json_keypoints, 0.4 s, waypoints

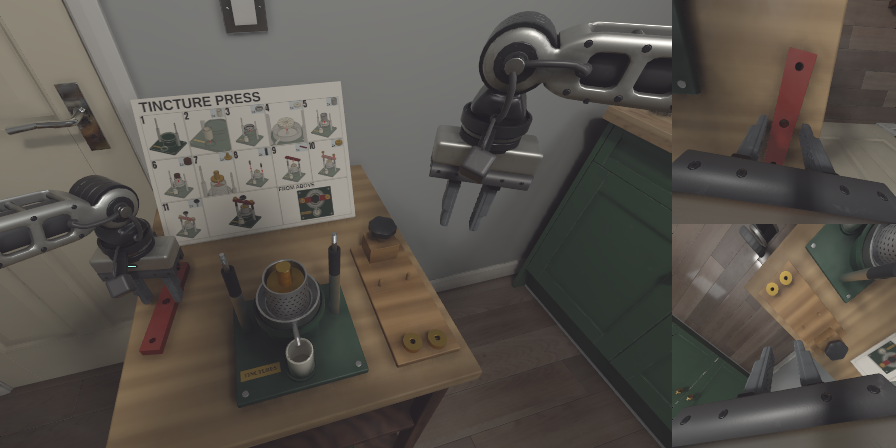R 400 -275 1017, 0 0 -100, 50 87 0, 28. L 522 187 837, 0 0 -100, 17 98 0, 42. Base. Camera 120 -22 1317, 71 -19 -68, -26 -97 0
{"right": {"points": [400.1, -274.8, 1137.2, 388.3, -295.4, 1017.2, 412.4, -253.8, 1017.3]}, "left": {"points": [522.7, 186.8, 957.2, 527.8, 217.6, 837.2, 517.0, 156.1, 837.2]}, "base": [0.0, 0.0, 0.000]}

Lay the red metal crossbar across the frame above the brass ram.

{"right": {"points": [399.7, -276.5, 1136.6, 387.8, -297.4, 1016.7, 411.8, -255.8, 1016.6]}, "left": {"points": [524.6, 187.3, 933.9, 529.8, 218.0, 813.9, 518.9, 156.5, 813.9]}, "base": [-0.2, 0.0, 0.000]}
